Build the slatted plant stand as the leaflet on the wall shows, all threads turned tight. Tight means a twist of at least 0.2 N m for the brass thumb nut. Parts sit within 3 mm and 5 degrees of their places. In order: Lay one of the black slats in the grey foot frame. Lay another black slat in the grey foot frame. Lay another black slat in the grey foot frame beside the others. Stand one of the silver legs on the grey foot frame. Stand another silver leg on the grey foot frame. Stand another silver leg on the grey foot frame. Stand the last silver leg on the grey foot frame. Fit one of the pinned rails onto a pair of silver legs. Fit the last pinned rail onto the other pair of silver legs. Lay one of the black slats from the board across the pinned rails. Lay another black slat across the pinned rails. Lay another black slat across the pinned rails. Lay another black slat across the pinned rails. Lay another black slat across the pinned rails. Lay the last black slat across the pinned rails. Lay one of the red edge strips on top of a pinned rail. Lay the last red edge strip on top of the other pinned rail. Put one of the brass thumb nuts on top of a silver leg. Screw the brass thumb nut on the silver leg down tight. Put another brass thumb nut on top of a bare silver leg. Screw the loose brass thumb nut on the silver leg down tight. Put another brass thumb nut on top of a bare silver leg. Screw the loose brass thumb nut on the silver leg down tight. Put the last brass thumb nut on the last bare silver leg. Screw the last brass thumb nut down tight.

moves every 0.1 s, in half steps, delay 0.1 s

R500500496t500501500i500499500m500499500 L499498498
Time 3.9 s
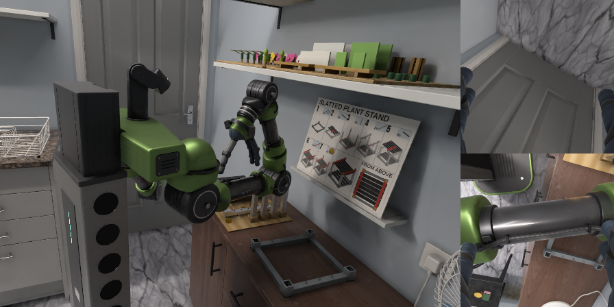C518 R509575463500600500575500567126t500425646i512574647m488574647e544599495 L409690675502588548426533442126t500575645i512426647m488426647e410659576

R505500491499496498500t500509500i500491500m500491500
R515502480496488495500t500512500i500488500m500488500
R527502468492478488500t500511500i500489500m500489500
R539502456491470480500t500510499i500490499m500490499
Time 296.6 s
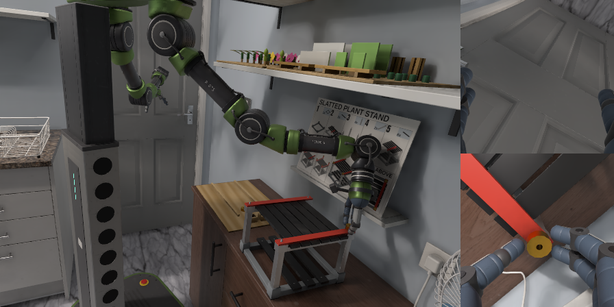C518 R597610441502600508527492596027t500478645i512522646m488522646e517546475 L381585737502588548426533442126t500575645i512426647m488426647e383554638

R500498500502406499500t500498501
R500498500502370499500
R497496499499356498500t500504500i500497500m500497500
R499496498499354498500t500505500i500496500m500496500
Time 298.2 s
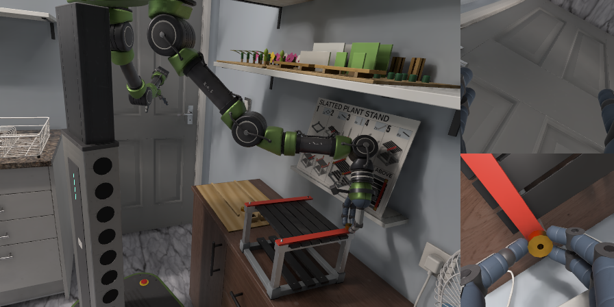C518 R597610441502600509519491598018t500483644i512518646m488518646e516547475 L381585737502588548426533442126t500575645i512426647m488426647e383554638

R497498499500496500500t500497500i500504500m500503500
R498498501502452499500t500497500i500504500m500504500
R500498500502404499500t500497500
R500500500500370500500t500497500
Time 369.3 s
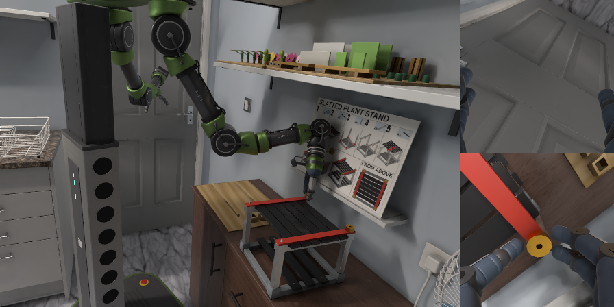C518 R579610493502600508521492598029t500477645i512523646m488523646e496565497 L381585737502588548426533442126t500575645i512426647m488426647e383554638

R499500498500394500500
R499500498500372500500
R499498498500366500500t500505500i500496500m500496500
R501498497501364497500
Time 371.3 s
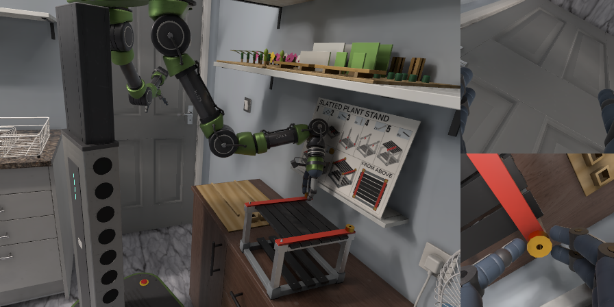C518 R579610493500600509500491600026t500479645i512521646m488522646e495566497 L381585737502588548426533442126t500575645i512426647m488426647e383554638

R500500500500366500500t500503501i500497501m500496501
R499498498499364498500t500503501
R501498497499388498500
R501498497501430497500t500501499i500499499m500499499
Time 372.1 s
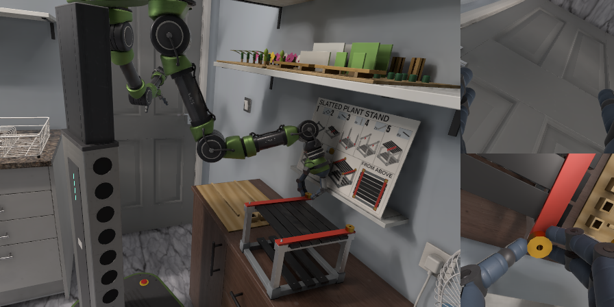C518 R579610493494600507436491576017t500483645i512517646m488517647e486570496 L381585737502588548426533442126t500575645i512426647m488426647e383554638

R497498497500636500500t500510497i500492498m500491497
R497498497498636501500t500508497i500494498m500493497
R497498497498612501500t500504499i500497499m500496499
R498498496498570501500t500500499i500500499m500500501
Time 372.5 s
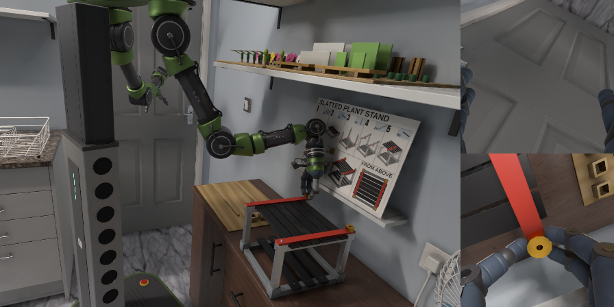C518 R579610493500600509500491600017t500483645i512517646m488517646e492568497 L381585737502588548426533442126t500575645i512426647m488426647e383554638

Rt500499500i500501500m500501500
R498498496500510500500t500497500i500503500m500502500
R499500498500478500500t500497500i500504500m500504499
R499500498500434500500t500495500i500505500m500505499
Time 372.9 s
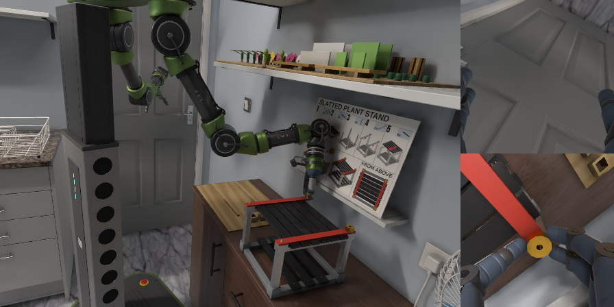C518 R579610493502600508519492598023t500480645i512520646m488519647e496566497 L381585737502588548426533442126t500575645i512426647m488426647e383554638

R502500499500394500500m500504500
R502498499500372500500m500503500
R502498499500366500500t500503501i500497501m500496501
R499498498499364498500
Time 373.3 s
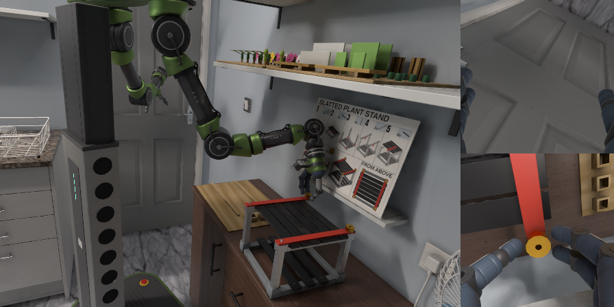C518 R579610493495600508453491588029t500477645i512523646m488523646e489569497 L381585737502588548426533442126t500575645i512426647m488426647e383554638

R501500497499388498500m500495500
R501498497499430498500t500502499i500498499
R499500498499492498500t500510497i500492498m500492498
R497500497502558499500t500503499i500498499m500498499
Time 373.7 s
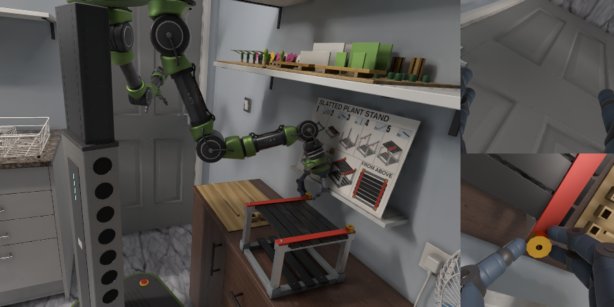C518 R579610493493600504417492555022t500480645i512519646m488518647e484571495 L381585737502588548426533442126t500575645i512426647m488426647e383554638

R497500497502604499500t500506498i500495499m500494498
R497498497500628500500t500510496i500493498m500491497
R497498497498636501500t500511496i500492498
R497498497498636501500
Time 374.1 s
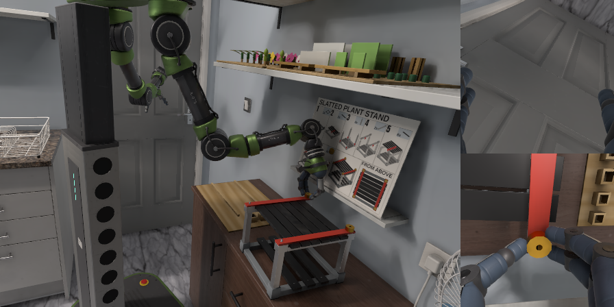C518 R579610493497600508461491592017t500482644i512517646m488517646e488570496 L381585737502588548426533442126t500575645i512426647m488426647e383554638

R497498497498614501500t500505499i500497499m500496499
R498498496498570501500t500499500i500501500m500501500
Rt500498500i500502500m500502500
R498498496500508500500t500497500i500503500m500503500
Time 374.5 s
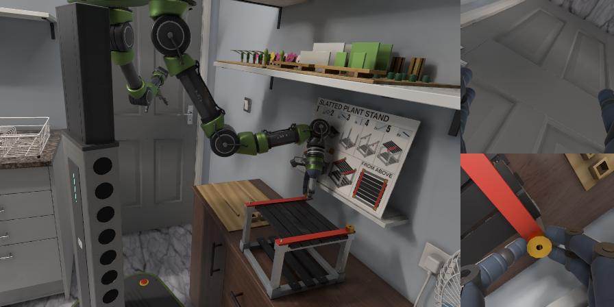C518 R579610493502600508519492598019t500481645i512518646m488518647e495566497 L381585737502588548426533442126t500575645i512426647m488426647e383554638

Rt500496500i500504500m500504500
R499500498
Ri500503500m500503500
Rt500498500i500502500m500503500
R499498498500494500500i500502500m500502500
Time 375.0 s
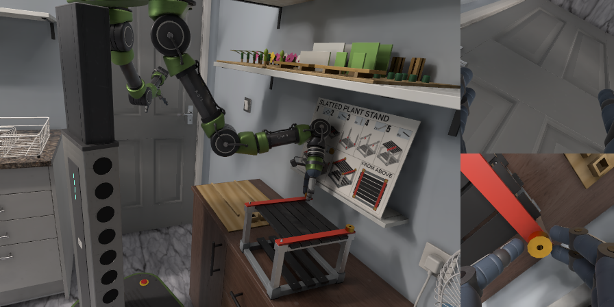C518 R579610493502600508521492597028t500477645i512522646m488522647e496565497 L381585737502588548426533442126t500575645i512426647m488426647e383554638

R499498498500456500500t500498501
R502498499502412499500
R502500499500380500500
R502500499500368500500t500504500i500496500m500496500
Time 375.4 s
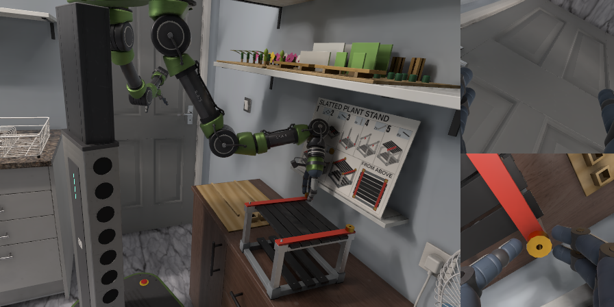C518 R579610493500600509500491600031t500475645i512523646m488524647e494567497 L381585737502588548426533442126t500575645i512426647m488426647e383554638

R499498498499366498500t500505500m500495500
R501498497501372497500t500505500i500496500m500495500
R501498497501408497500t500502500i500499500m500499500
R501500497499458498500t500506498i500496499m500495499
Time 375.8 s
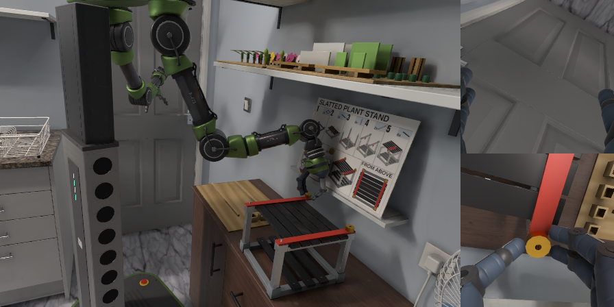C518 R579610493493600506430491570023t500479646i512520646m488520647e486571496 L381585737502588548426533442126t500575645i512426647m488426647e383554638

R499500498499528498500t500513495i500490497m500490497
R497500497500584500500t500516494i500488497m500488496
R497498497500620500500t500513495i500490497
R497498497500632500500t500512496
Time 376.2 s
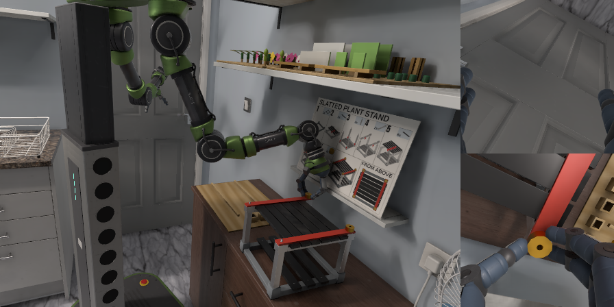C518 R579610493495600507436491576016t500483644i512517646m488517646e487570496 L381585737502588548426533442126t500575645i512426647m488426647e383554638

R497498497498636501500t500510497i500492498m500491497
R497498497498630501500t500507498i500494498m500494498
R497498497498592501500t500502499i500498499m500498499
R497498497498550501500t500499500i500501500m500501500
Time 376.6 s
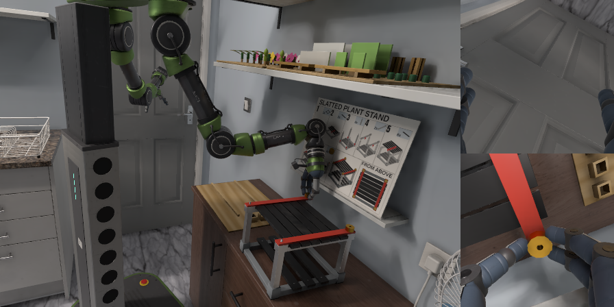C518 R579610493500600509499491600017t500483645i512517646m488517646e493567497 L381585737502588548426533442126t500575645i512426647m488426647e383554638

Rt500498500i500502500m500502500
R499498498501498502500t500497500i500503500m500503500
R501498497501456502500t500496500i500504500m500504500
R502500499502412499500
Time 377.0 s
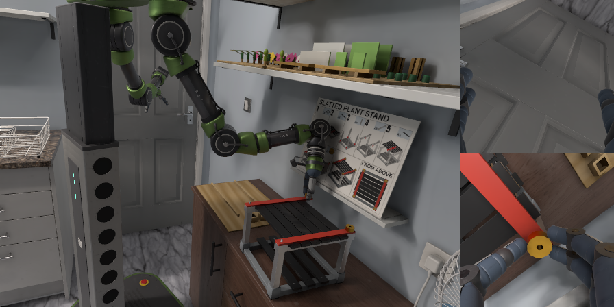C518 R579610493502600508519492598023t500480645i512520646m488520646e496566497 L381585737502588548426533442126t500575645i512426647m488426647e383554638

R499500498500380500500t500497500i500503500m500503500
R499500498500368500500t500503500i500497500m500496500
R501498497499364498500
R502498499501372497500
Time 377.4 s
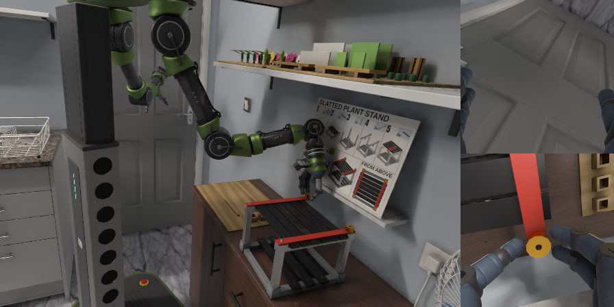C518 R579610493496600508462491592027t500478645i512522646m488522646e490569497 L381585737502588548426533442126t500575645i512426647m488426647e383554638

R502498499501408497500t500501500i500499500m500499500
R499498498499458498500t500508497i500494498m500493498
R498500496499526498500t500515494i500489496m500488496
R497500497500584500500
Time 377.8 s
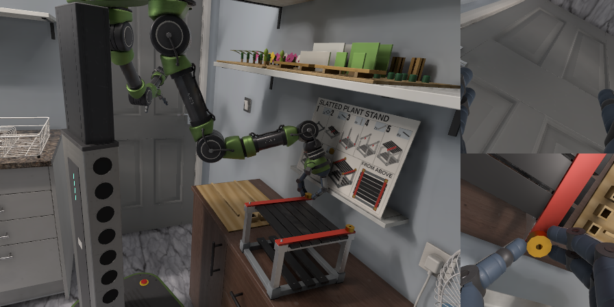C518 R579610493493600505417491556020t500481645i512518646m488518646e484571495 L381585737502588548426533442126t500575645i512426647m488426647e383554638

R497498497500620500500
R497498497500634500500t500509497i500494498m500492497
R497498497498636501500t500510497i500492498m500490497
R497498497498630501500t500508497i500494498m500492497
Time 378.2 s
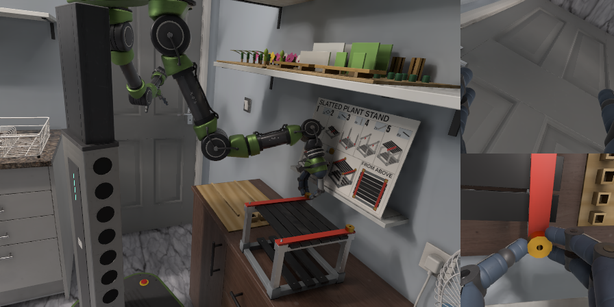C518 R579610493497600508461491592017t500483644i512517645m488517646e489569497 L381585737502588548426533442126t500575645i512426647m488426647e383554638

R498498496498592501500t500503499i500498499m500497499
R498498496498550501500t500499500i500501500m500501500
Rt500498500i500502500m500502500
R499498498500498500500t500497500i500503500m500503500
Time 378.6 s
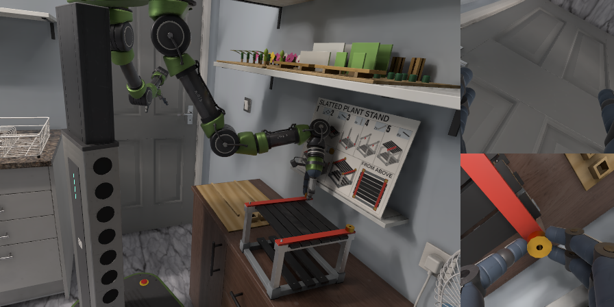C518 R579610493502600508521492598019t500481644i512518645m488518646e496565497 L381585737502588548426533442126t500575645i512426647m488426647e383554638

R499498498502456499500i500503500m500503500
R502500499502412499500
R502500499500378500500t500498500i500502500m500503500
R502500499500366500500t500501501i500498501m500496500
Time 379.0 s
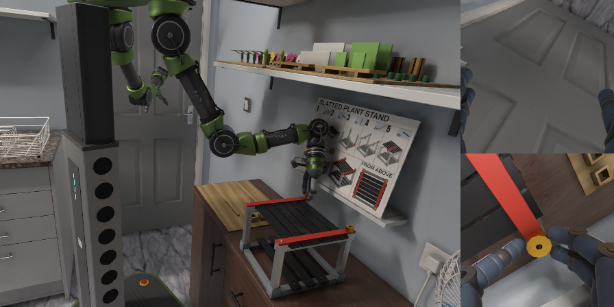C518 R579610493500600509500491600024t500479644i512520645m488521646e494567497 L381585737502588548426533442126t500575645i512426647m488426647e383554638

R501498497499364498500t500502501
R501498497499372498500i500497501
R499498498499408498500t500501500i500499500m500499500
R499498498499458498500t500508497i500493498m500494498
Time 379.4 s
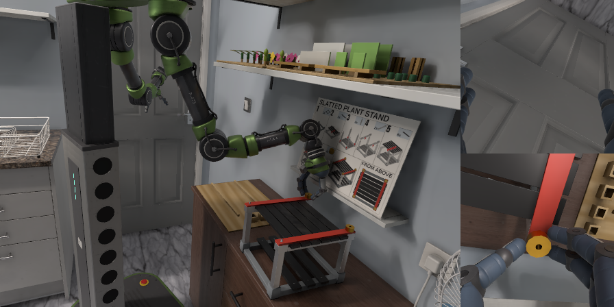C518 R579610493493600506429491570021t500480645i512519646m488518646e486571496 L381585737502588548426533442126t500575645i512426647m488426647e383554638

R498500496499528498500t500514494i500489496m500489496
R496500495500584500500t500508497i500494498m500494498
R497498497500620500500t500507498i500494498m500494498
R497498497500632500500t500507498m500493498
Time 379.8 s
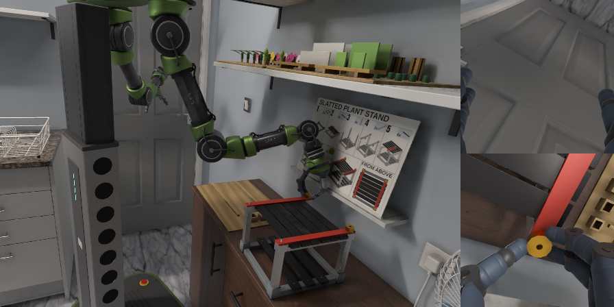C518 R579610493494600507436491576017t500482644i512517646m488516646e487570496 L381585737502588548426533442126t500575645i512426647m488426647e383554638

R497498497500636500500
R497498497498630501500t500506498i500495498m500495498
R498498496498594501500t500502499i500498499m500498499
R498498496498550501500t500499500i500501500m500501500
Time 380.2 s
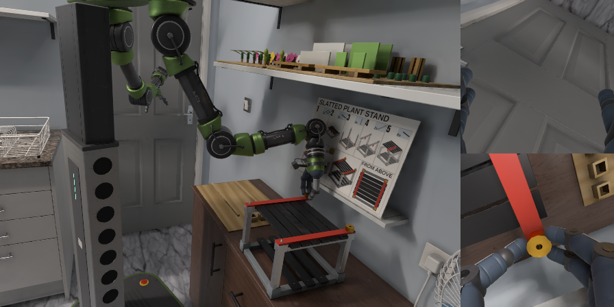C518 R579610493500600509499491600017t500482644i512517646m488516646e493567497 L381585737502588548426533442126t500575645i512426647m488426647e383554638

Rt500498500i500502500m500502500
Rt500497500i500503500m500503500
Rt500497500i500503500m500503500
Rt500498500i500503500m500503500
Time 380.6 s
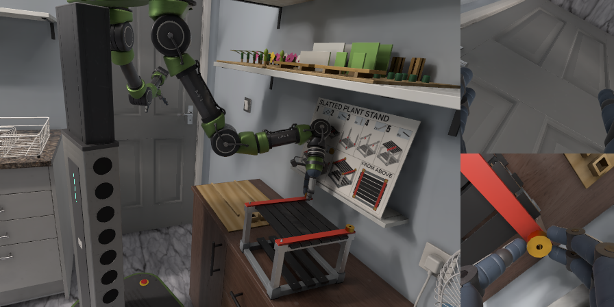C518 R579610493502600508521492597023t500479644i512519646m488519646e496565497 L381585737502588548426533442126t500575645i512426647m488426647e383554638

hold
Rt500499500i500502500m500503500
R500500500500476500500t500498501i500502501
R500500500502434499500
R500500500502394499500t500498501
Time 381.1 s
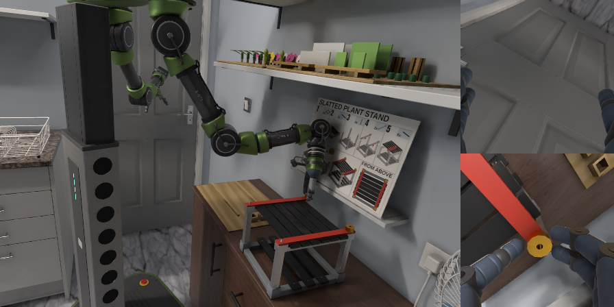C518 R579610493501600508514492599029t500477645i512523646m488523646e495566497 L381585737502588548426533442126t500575645i512426647m488426647e383554638

R501498497501372497500i500501500
R501498497499366498500t500504501i500494500m500496501
R502498499499364498500t500505500
R502498499499388498500t500505500m500496500
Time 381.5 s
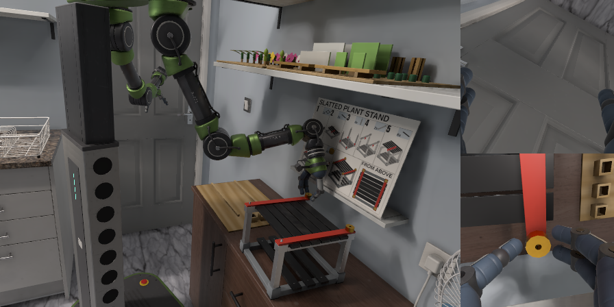C518 R579610493496600508453491588030t500476646i512523647m488523646e489569496 L381585737502588548426533442126t500575645i512426647m488426647e383554638

R501498497499430498500t500503499i500498499
R498500496499494498500t500508497i500494498m500494498
R497500497500558500500t500511496i500492497m500492497
R497500497500604500500t500506498i500495499m500496499
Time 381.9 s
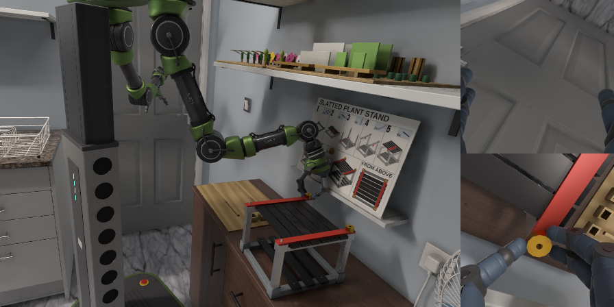C518 R579610493493600505420492559019t500482645i512517646m488518646e485571495 L381585737502588548426533442126t500575645i512426647m488426647e383554638

R497498497500628500500t500506498i500495499m500496499
R497498497500636500500t500507498i500494498m500495499
R497498497498636501500t500508497m500494498
R497498497498612501500t500504499i500497499m500497499
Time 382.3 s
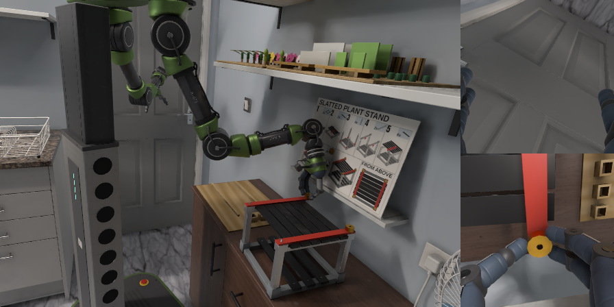C518 R579610493498600509471491595018t500482645i512517646m488518646e490569497 L381585737502588548426533442126t500575645i512426647m488426647e383554638

R498498496498570501500t500499500i500501500m500501500
Rt500498500i500502500m500502500
R499498498500510500500t500497500i500503500m500503500
R499498498500478500500t500496500i500504500m500504500
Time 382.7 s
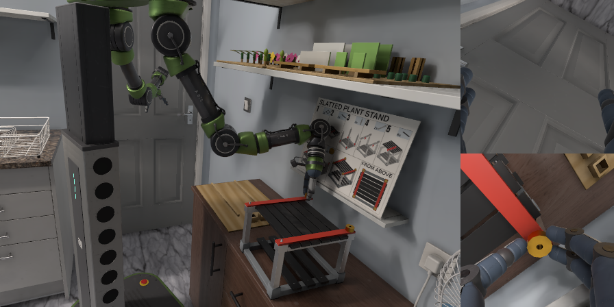C518 R579610493502600508520492598020t500481645i512518646m488519646e496566497 L381585737502588548426533442126t500575645i512426647m488426647e383554638

R500500500500434500500i500504500
R502500499500394500500t500497500i500504500
R502498499500372500500
R501498497499366498500t500504500i500496500m500496500
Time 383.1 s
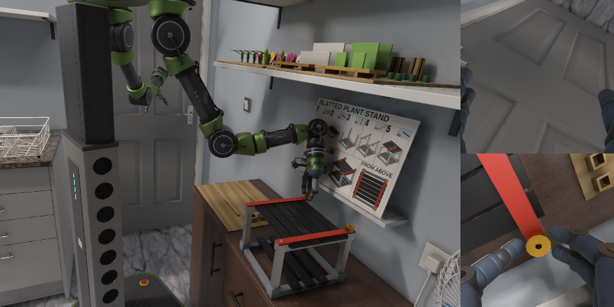C518 R579610493499600509491491599028t500477645i512522646m488523646e493567497 L381585737502588548426533442126t500575645i512426647m488426647e383554638

R499498498499364498500t500503500
R501500497499388498500t500503500
R501498497501430497500i500499500m500499500
R501500497501492497500t500509497i500493498m500493498
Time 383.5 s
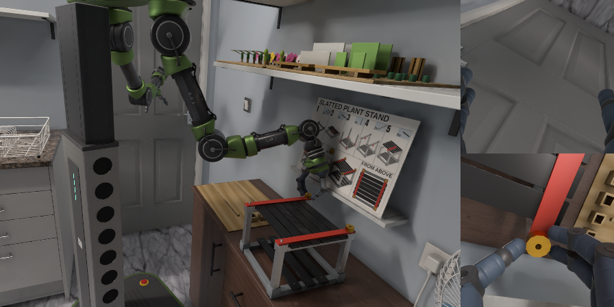C518 R579610493493600505424491564023t500479645i512519646m488519646e485571496 L381585737502588548426533442126t500575645i512426647m488426647e383554638

R497500497502558499500t500517493i500487495m500487495
R497500497500604500500t500520491i500485494m500485494
R497498497500628500500t500516493i500487495m500487495
R497498497498634501500t500515494
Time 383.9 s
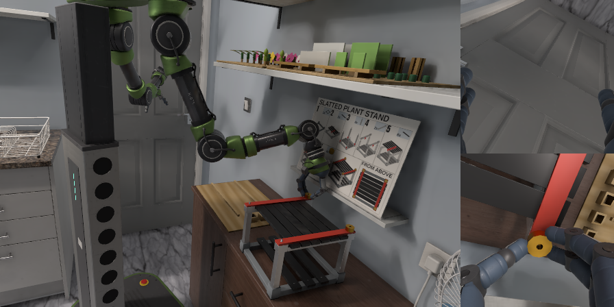C518 R579610493495600507436491576016t500484643i512517645m488517645e486571496 L381585737502588548426533442126t500575645i512426647m488426647e383554638

R497498497498636501500m500488496
R496498495498614501500t500507497i500494498m500494498
R498498496498572501500t500501500i500499500m500499500
R498498496t500499500i500501500m500501500
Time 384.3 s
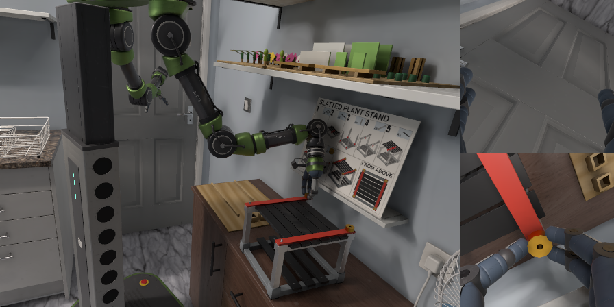C518 R579610493501600509507491599016t500484643i512517646m488517645e494566497 L381585737502588548426533442126t500575645i512426647m488426647e383554638

Rt500498500i500503500m500503500
R499498498500478500500t500498500i500503500m500503500
R502498499502434499500
R502498499502394499500t500499500
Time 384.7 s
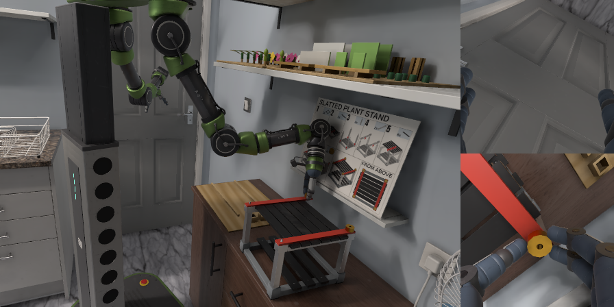C518 R579610493501600508515492599022t500481644i512520646m488520646e495566497 L381585737502588548426533442126t500575645i512426647m488426647e383554638

R502498499500372500500t500498500i500502500m500501500
R500498500499364498500t500501502i500497501m500497501
R500500500499364498500
R499500498499388498500
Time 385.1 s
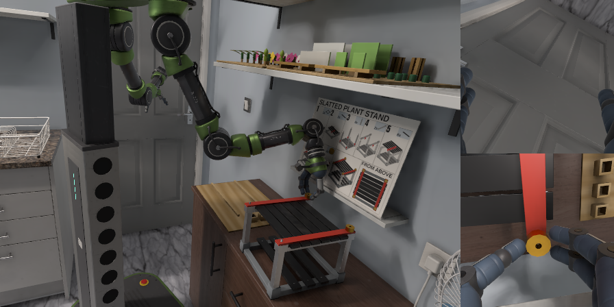C518 R579610493495600507444491582023t500480645i512520646m488520646e487570496 L381585737502588548426533442126t500575645i512426647m488426647e383554638

R501500497499430498500t500500499i500499499m500500499
R500500496499492498500t500505497i500496498m500496498
R498500496500558500500t500509496i500494497m500494497
R497498497500606500500t500509497i500493498m500493498
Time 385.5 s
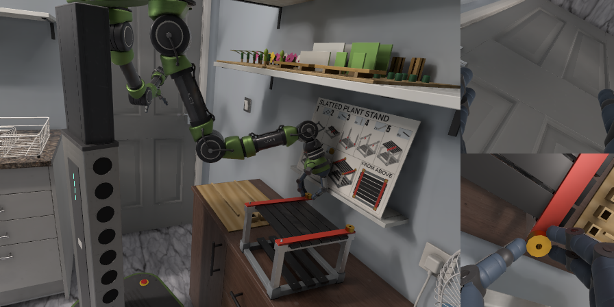C518 R579610493493600505418492556020t500481645i512518646m488518646e484571495 L381585737502588548426533442126t500575645i512426647m488426647e383554638

R497498497500628500500t500511496i500491497m500491497
R497498497500634500500t500512495i500490496m500490496
R497498497500636500500t500513495m500490496
R497496497498614501500t500506498i500495499m500495499
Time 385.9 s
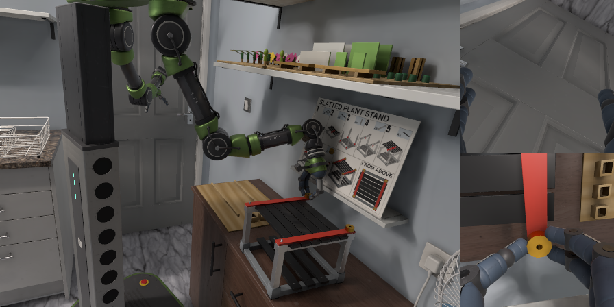C518 R579611493497600509470491595017t500483644i512516646m488517645e490569497 L381585737502588548426533442126t500575645i512426647m488426647e383554638

R498496496498572501500t500499500i500500501m500501500
Rt500498500i500502500m500502500
Rt500497500i500503500m500503500
Rt500497500i500503500m500503500
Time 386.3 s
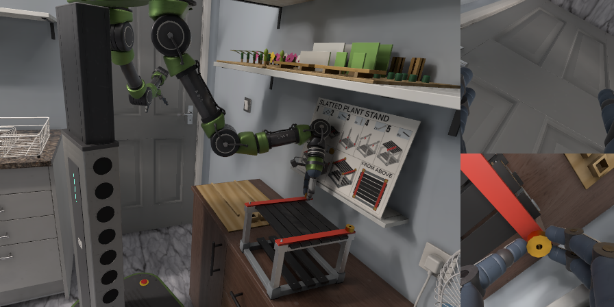C518 R579610493502600508521492597020t500481644i512518646m488519646e496565497 L381585737502588548426533442126t500575645i512426647m488426647e383554638

hold
Ri500503500m500502500
Rt500498501i500503500m500502500
R499500498500494500500t500497501i500503500m500502501
R499500498500464500500m500502501
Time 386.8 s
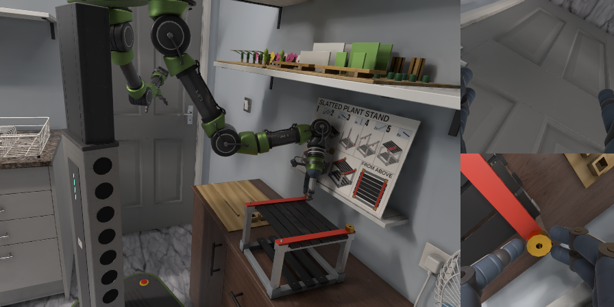C518 R579610493502600508521492598028t500477645i512522646m488522646e496565497 L381585737502588548426533442126t500575645i512426647m488426647e383554638

R499500498500428500500
R499498498500402500500i500501500m500501500
R499498498499392498500t500503500i500497500m500496500
R500498500499390498500i500496500m500495500
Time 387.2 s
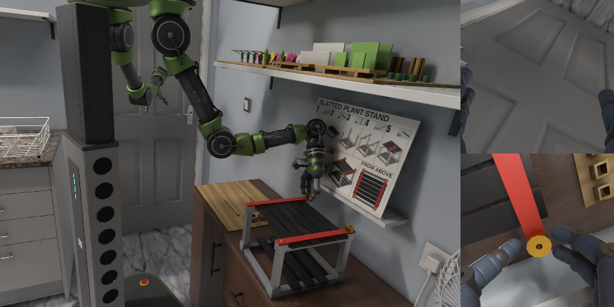C518 R579610493497600508472491596030t500476645i512523646m488523647e491568497 L381585737502588548426533442126t500575645i512426647m488426647e383554638

R499500498499396498500t500504500
R501498497499426498500t500504500i500496500m500496500
R501498497502466499500t500499500i500500501m500499500
R499500498502522499500t500506498i500495499m500494498
